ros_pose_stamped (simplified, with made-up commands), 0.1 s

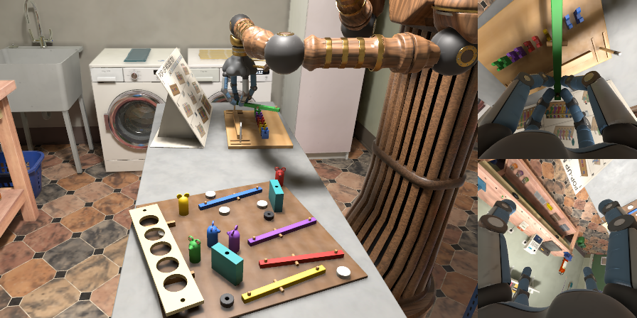R 773 -206 613, 57 3 -82, -1 100 3, 195, tips 0 -110 179, 109 0 179, 0 109 179, -109 0 179. L 533 -284 133, 0 1 -100, -13 99 1, 21, tips 0 21 177, 20 -1 176, 1 -19 176, -20 1 176. Base. Camera 897 1077 611, -23 -85 -46, -97 25 3
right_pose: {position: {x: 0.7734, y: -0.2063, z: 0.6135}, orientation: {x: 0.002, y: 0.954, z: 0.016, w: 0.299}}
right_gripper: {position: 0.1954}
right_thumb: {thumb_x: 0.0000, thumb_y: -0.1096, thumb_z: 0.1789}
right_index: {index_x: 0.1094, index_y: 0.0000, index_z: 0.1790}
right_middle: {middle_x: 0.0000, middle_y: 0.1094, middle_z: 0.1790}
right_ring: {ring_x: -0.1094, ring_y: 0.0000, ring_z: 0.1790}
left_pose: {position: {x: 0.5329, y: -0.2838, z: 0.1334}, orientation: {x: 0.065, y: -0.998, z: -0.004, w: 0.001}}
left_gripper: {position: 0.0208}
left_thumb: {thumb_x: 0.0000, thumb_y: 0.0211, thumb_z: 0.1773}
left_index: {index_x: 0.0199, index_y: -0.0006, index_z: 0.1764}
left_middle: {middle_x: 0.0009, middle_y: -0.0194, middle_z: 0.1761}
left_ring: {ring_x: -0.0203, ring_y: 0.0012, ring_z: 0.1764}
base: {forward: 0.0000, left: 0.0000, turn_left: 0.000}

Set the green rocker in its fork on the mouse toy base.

right_pose: {position: {x: 0.7736, y: -0.2066, z: 0.6140}, orientation: {x: 0.001, y: 0.954, z: 0.016, w: 0.300}}
left_pose: {position: {x: 0.5202, y: -0.3432, z: 0.1353}, orientation: {x: 0.175, y: -0.984, z: -0.001, w: 0.000}}
left_gripper: {position: 0.0057}
left_thumb: {thumb_x: 0.0000, thumb_y: 0.0140, thumb_z: 0.1740}
left_index: {index_x: 0.0120, index_y: 0.0075, index_z: 0.1723}
left_middle: {middle_x: -0.0067, middle_y: -0.0132, middle_z: 0.1730}
left_ring: {ring_x: -0.0111, ring_y: -0.0033, ring_z: 0.1715}
base: {forward: 0.0000, left: -0.0002, turn_left: 0.000}
